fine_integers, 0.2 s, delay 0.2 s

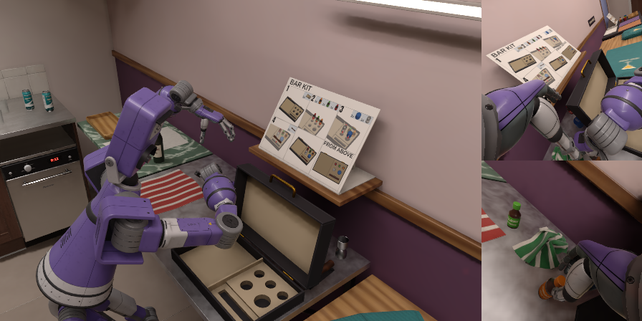R 495 170 88, 0 0 -100, 89 46 0, 37, tips 15 21 124, 21 73 125, 4 73 125, -12 74 122. L 449 158 395, 10 -15 -98, -87 47 -16, 96, tips 15 12 123, 21 -106 124, 4 -106 125, -13 -107 122. Base. Camera 31 -1184 1077, 32 82 -48, 93 -36 0
49478,16995,8774,-16238,-26846,-19,3710,1454,2102,12419,2093,7321,12543,410,7301,12494,-1240,7358,12175,44937,15791,39453,-15821,26878,-2767,9600,1507,1202,12308,2106,-10567,12423,399,-10622,12529,-1252,-10689,12155,0,0,0

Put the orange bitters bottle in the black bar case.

49476,17005,8791,-16236,-26847,-22,2245,1465,2862,12423,2091,6413,12546,413,6575,12494,-1239,6447,12175,44938,15795,39447,-15822,26878,-2765,9600,1507,1202,12308,2106,-10567,12423,399,-10622,12529,-1252,-10689,12155,-17,5,1
